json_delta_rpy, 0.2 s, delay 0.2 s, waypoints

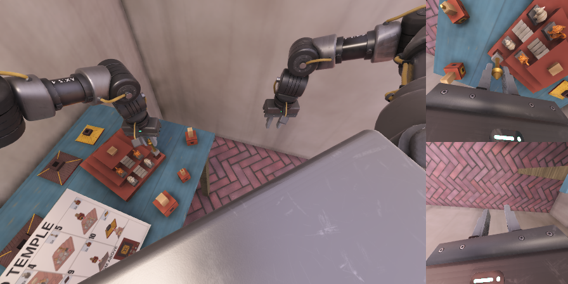R 401 -447 124, 0 0 -100, 45 89 0, 31. L 542 7 126, 0 0 -100, 50 87 -1, 21. Base. Camera 111 -31 716, 47 -24 -85, -46 -89 0

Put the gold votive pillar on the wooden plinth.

{"right": {"position": {"x": 0.0, "y": -0.1, "z": 0.0}, "rotation": {"roll": -0.4, "pitch": -0.2, "yaw": 0.1}}, "left": {"position": {"x": -0.9, "y": 2.3, "z": -7.1}, "rotation": {"roll": 0.2, "pitch": -0.4, "yaw": -0.5}, "grip": 0.10}, "base": {"forward": 0.2, "left": 0.0, "turn_left": 0.0}}
